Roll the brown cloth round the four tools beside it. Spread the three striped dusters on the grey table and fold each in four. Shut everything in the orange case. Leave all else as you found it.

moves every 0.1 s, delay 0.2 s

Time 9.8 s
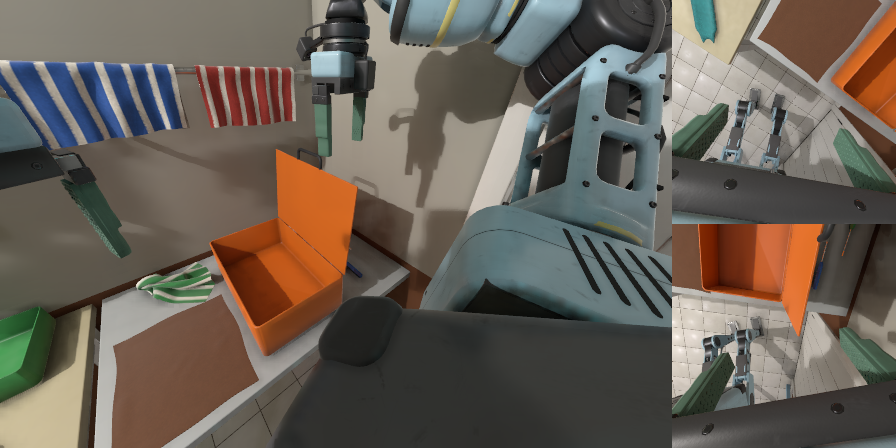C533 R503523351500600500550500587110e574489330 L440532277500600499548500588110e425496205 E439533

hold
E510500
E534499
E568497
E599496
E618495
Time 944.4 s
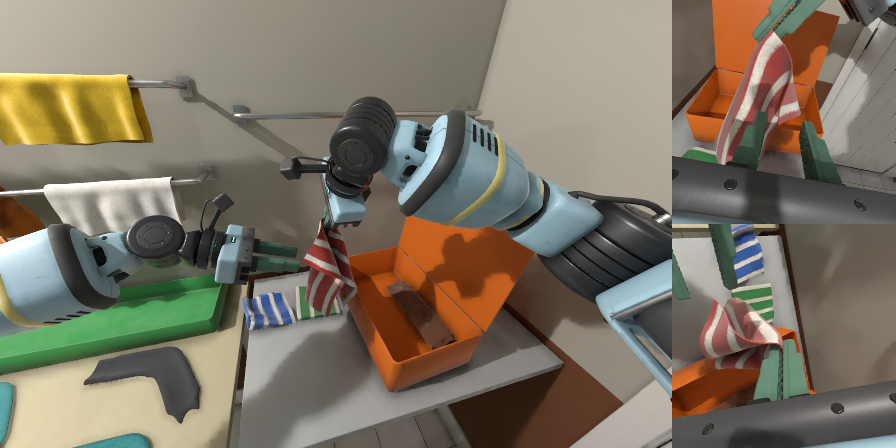C528 R496552349476582552479443579002e578534300 L483565336591534524525500403034e379549268 E495529

L511505503500500501500
L510504503500499502491
L508503502e505494505
L505502501e503496503
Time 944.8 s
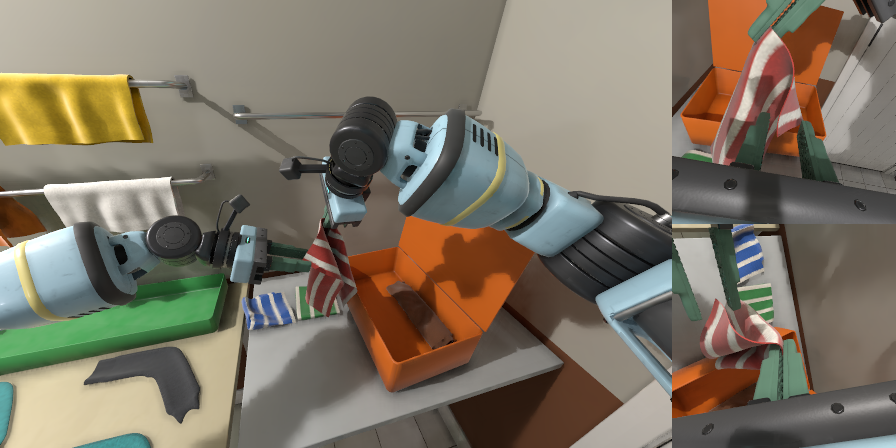C528 R496552349476582552479443579002e578534300 L488567337590536524526500403024e383548271 E496529

Le502498502
hold
hold
L500500500500500500494
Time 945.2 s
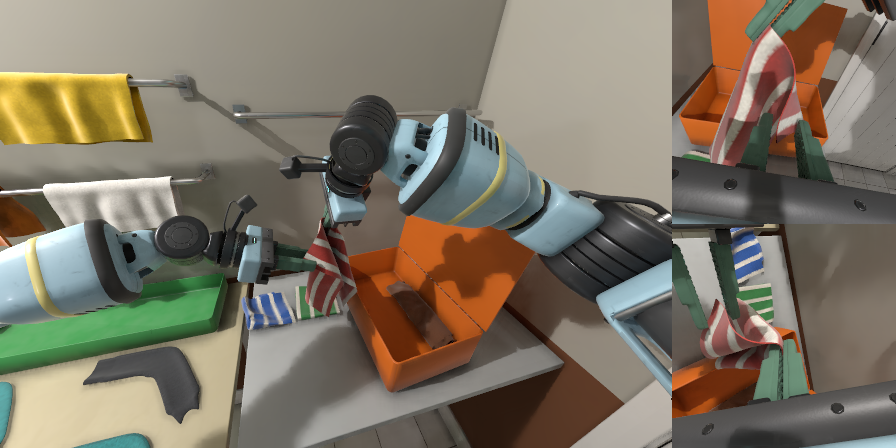C528 R496551349475582552479443579002e578534300 L489567337590537524526501403024e383546272 E496529

hold
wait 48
L500500500500500500491
L500500500500500500491
hold
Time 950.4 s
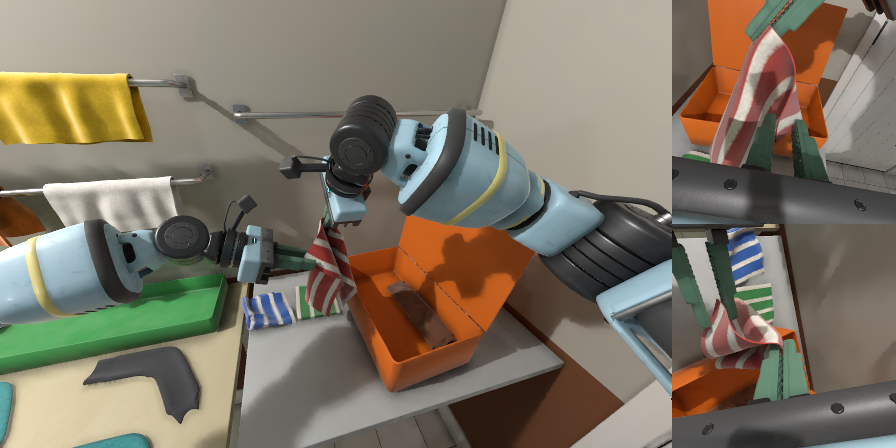C528 R496551349475582552479443579002e578534300 L489567337590537524526501403018e383546272 E496529

hold
L500500500500500500497
hold
hold
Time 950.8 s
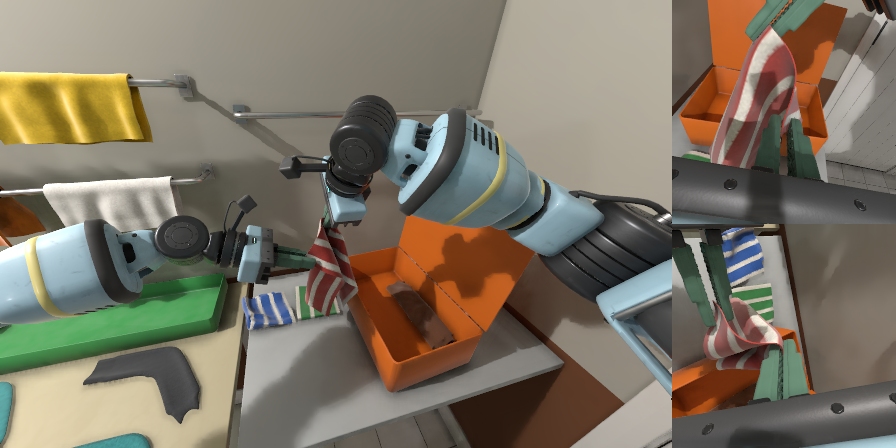C528 R496551349475582552479443579002e578534300 L489567337590537524526501403003e383546272 E496529

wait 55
R500500499499500500500 L498499499500500503500
R500500499498500500500 L496498498500500506500
R499500498497499501500 L493496497500499511500
R499500497496498502500 L490496496500499515500
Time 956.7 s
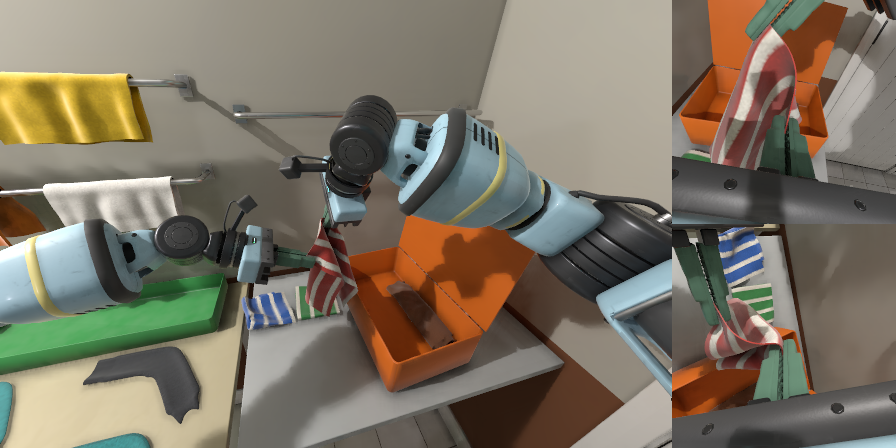C528 R496551349475582551479444580002e578534300 L488567337589539524526501403002e383543272 E496529

R500500497496498502500 L488495496501499517500
R500500497496499502500 L488496496501499518500
R499500497496499501500 L488495496500498518500e507465496
R499500497495498501500 L488495495500498518500e509466496
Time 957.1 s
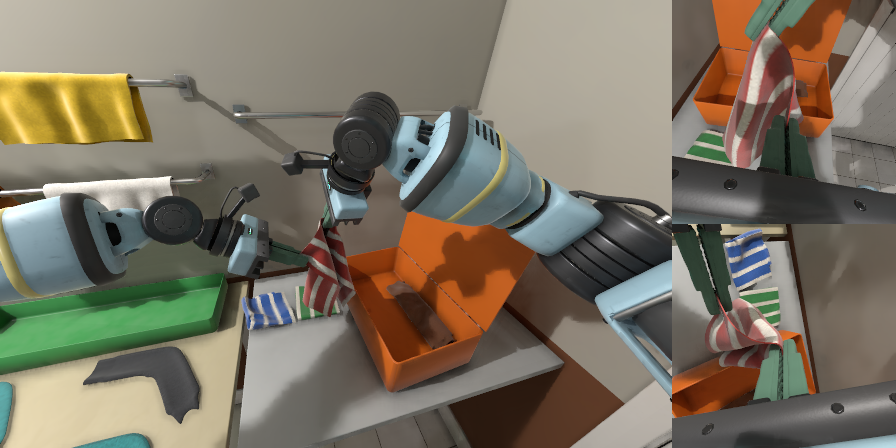C528 R496551348472584547478447582002e578534300 L484565335578557526526508404002e384530270 E495529

R499500496495498502500 L488493496500498518500e510469496
R498501495496498503500 L489492497500498517500e512471497
R497503495496498504500 L490492498499498517500
R496504495495498504500 L491491498499497517500
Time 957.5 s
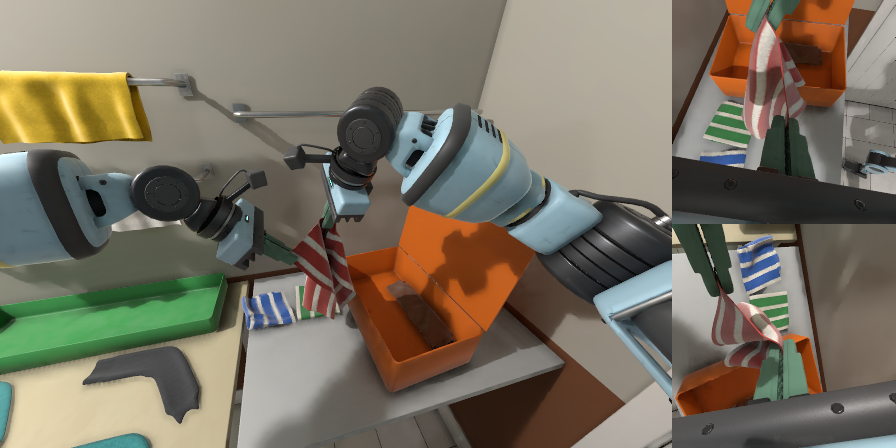C528 R495551346469586540478452585002e578535300 L479562334560575528526515405002e388516268 E496529

R497504495495498504500 L491490498498496518500
R496504494495497504500 L492489498498496518500
R496505494495497504500 L492488498499497517500
R496504494495498504500 L491489498499497517500
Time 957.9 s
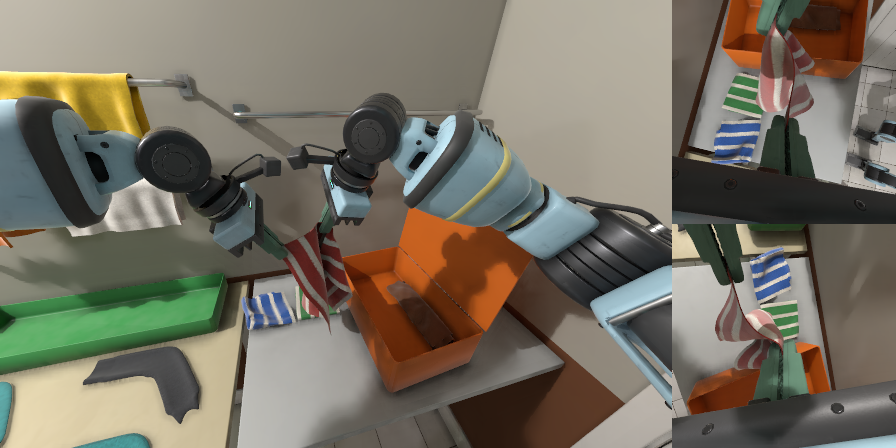C528 R494552344463587533478457587002e579538301 L475558333537589528526519405002e396506269 E496529

R496504494495498504500 L491489498498496517500e520487503
R495504495495498504500 L493489498498496517500e522492507
R495504497495498504500 L495491499498496517500e522495508
R494504498495498503500 L496492499498496517500e525493507
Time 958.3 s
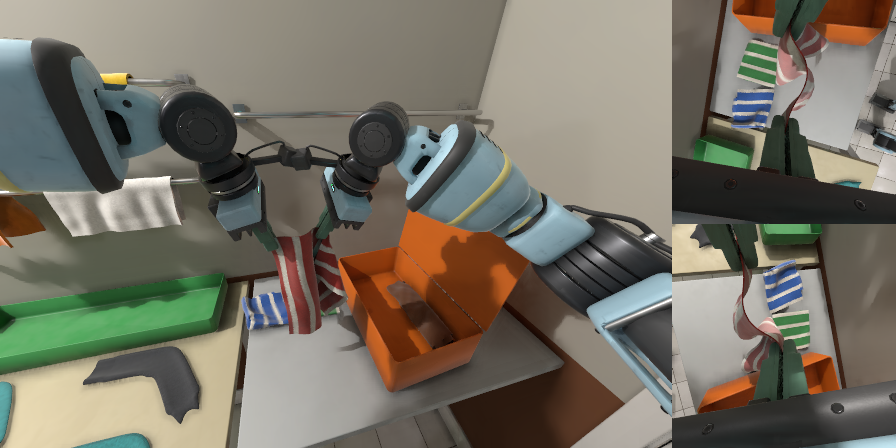C528 R492554342457587525477462590002e579541301 L471553332512595528525524406002e405500270 E496529

R494504499496498503500 L496492498498495517500e526494507
R494504499496498504500 L496492498498495517500e526497508
R494503498496499504500 L497492499498495516500
R495503499497499503500 L497492499498496515500
